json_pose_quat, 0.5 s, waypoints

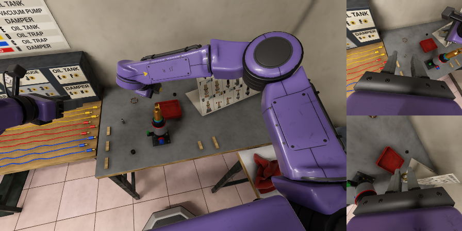R 601 -52 213, 50 -37 -78, 62 -48 62, 19. L 517 229 289, 69 -39 -61, -50 -87 0, 39. Base. Camera 123 -16 651, 59 -13 -80, -22 -98 0
{"right": {"position": [0.601, -0.052, 0.213], "rotation": [0.292, 0.847, 0.417, 0.154], "gripper": 0.019}, "left": {"position": [0.517, 0.229, 0.289], "rotation": [0.114, 0.867, -0.232, 0.426], "gripper": 0.039}, "base": [0.000, 0.000, 0.000]}

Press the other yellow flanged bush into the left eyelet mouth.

{"right": {"position": [0.494, -0.003, 0.283], "rotation": [0.295, 0.737, 0.605, -0.065], "gripper": 0.011}, "left": {"position": [0.517, 0.228, 0.289], "rotation": [0.114, 0.868, -0.229, 0.426]}}
